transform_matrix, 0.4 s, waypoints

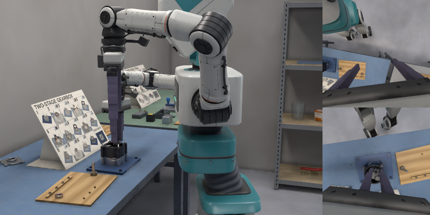R 375 -230 971, 0 0 -100, 59 81 0, 25. L 336 285 1201, 0 0 -100, 0 100 0, 128. Base. Camera 235 1485 1450, -2 -98 -20, -100 2 0
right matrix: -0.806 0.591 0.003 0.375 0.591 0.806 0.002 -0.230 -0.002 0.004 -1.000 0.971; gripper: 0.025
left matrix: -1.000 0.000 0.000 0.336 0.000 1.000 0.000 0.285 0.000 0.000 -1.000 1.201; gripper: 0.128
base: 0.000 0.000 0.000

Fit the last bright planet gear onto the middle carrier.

right matrix: -0.815 0.579 0.004 0.375 0.579 0.815 0.002 -0.230 -0.002 0.004 -1.000 0.964; gripper: 0.000
